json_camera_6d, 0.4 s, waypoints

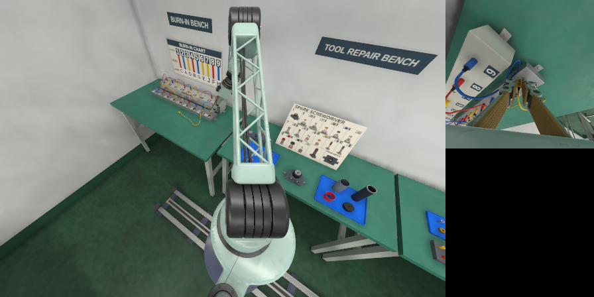R -82 -337 1275, -48 56 67, 5 79 -62, 12. Base. Camera 1648, 0 -63 -78
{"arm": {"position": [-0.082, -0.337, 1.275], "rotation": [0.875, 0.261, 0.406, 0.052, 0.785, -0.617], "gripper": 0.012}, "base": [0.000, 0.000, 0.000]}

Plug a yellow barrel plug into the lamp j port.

{"arm": {"position": [-0.082, -0.330, 1.284], "rotation": [0.877, 0.260, 0.404, 0.051, 0.786, -0.616], "gripper": 0.000}, "base": [0.000, 0.000, 0.000]}
